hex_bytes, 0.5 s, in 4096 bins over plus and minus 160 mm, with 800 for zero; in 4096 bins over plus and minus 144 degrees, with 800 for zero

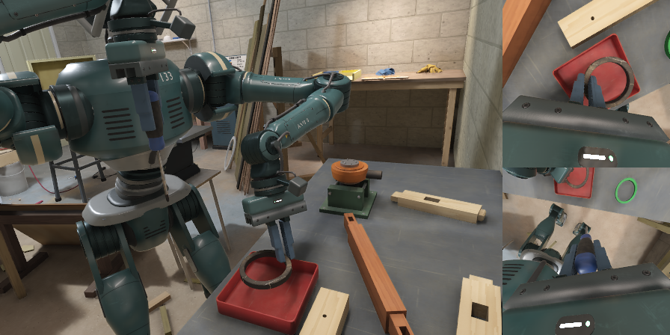R -172 99 532, 0 100 0, -10 0 -99, 28. L 29 379 536, 13 95 -28, -93 2 -37, 10. Base. Camera 1227, -3 34 94, 100 10 0

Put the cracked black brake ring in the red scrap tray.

800800800800800800FF77D07E3874800800800EFC800800800
